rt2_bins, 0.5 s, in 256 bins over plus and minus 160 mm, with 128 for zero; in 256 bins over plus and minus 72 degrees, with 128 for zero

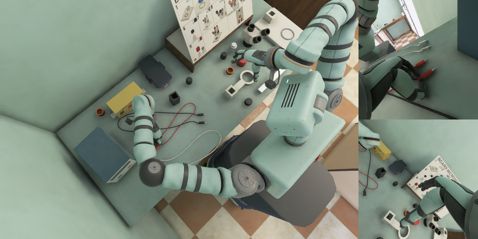R 403 -28 312, 0 0 -100, 100 0 0, 81, tips 13 -10 103, 18 89 104, 3 90 105. L 499 351 -3, -3 33 -94, 100 9 0, 11, tips 15 -23 90, 15 -56 91, 5 -37 62. Base. Camera 307 381 940, 18 -19 -96, -68 -73 1

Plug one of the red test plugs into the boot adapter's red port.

0 128 128 128 128 128 128 0 128 128 128 128 128 128 128 128 128 128 128 128 128 128 128 241 128 124 128 129 132 128 128 128 128 128 128 128
